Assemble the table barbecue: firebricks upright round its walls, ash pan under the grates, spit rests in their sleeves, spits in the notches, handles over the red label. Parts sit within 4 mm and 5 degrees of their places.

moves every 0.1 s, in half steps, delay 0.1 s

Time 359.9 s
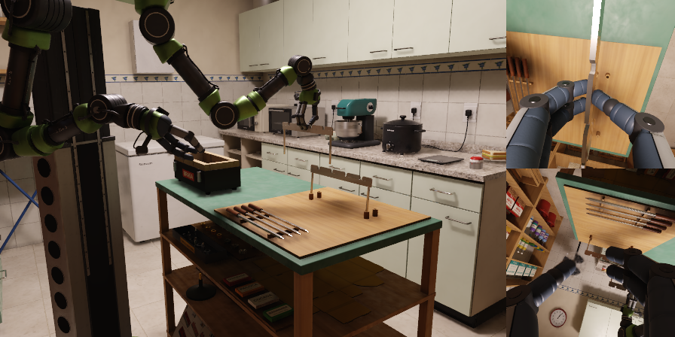C512 R464539498575560528444534576034t500474646i512525647m488525647e330533520 L552538635486599492583517553000t500508644i512492646m488493646e471524618

B455510500
B447511500
B441513500
B437514501
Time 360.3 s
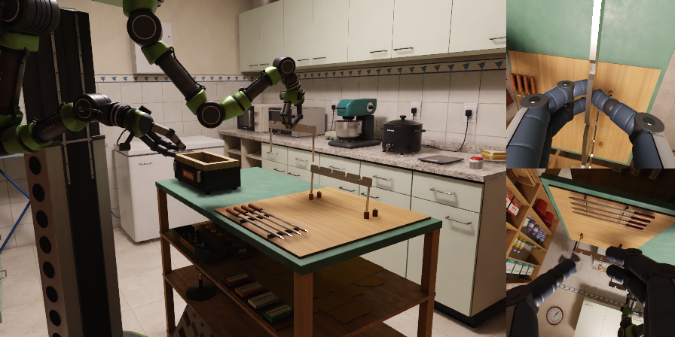C512 R448538510575560528444534575034t500474646i512525647m488525647e316533532 L537538648486599491583517553000t500508644i512492646m488493646e457524630

B433515501
B430515500
B428515500
B428515500
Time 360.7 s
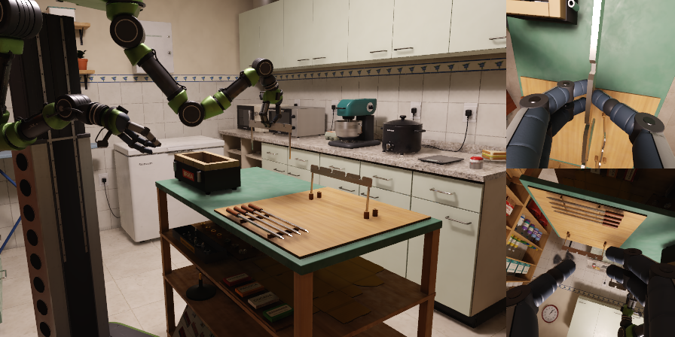C512 R427539528575560528444534575034t500474646i512525647m488525647e295533550 L516538666486599491583517553000t500508644i512492646m488493646e436524648

B429516501
B432515500
B435514500
B439513500
